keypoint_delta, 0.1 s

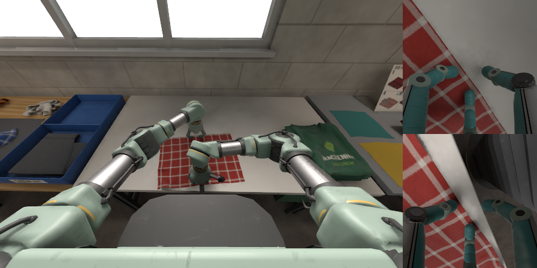R -2 628 232, 1 99 -11, -81 -6 -59, 44, tips 0 -30 146, 26 15 147, -26 15 146. L -35 627 545, -3 97 23, -10 -23 97, 42, tips 0 30 147, 25 -14 147, -25 -15 146. Base. Head 0 49. Camera 1466, 0 75 66, 100 0 0

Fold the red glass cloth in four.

R500504500503500502496499497t500499500i500500500m500500500 L500503500499500504500502495t500500500i501500500m500500501 B500500500
